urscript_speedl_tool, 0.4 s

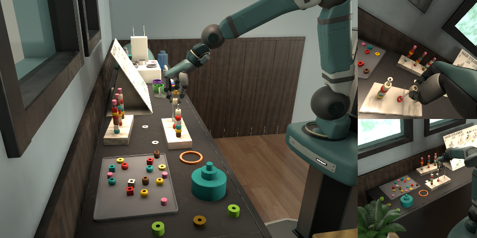R -12 315 920, -3 99 -10, -97 0 24, 4, tips 15 33 124, 16 60 125, 7 44 63. Base. Camera 454, 0 39 92, 100 0 0

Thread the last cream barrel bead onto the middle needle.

speedl(in_tool([-0.012, 0.000, 0.118, 0.00, 0.00, 0.00]), a=5)
rq_move(255)
set_thumb([0.000, 0.000, 0.000])
set_index([0.000, 0.000, 0.000])
set_middle([0.000, 0.000, 0.000])
set_base([0.000, 0.000, 0.000])
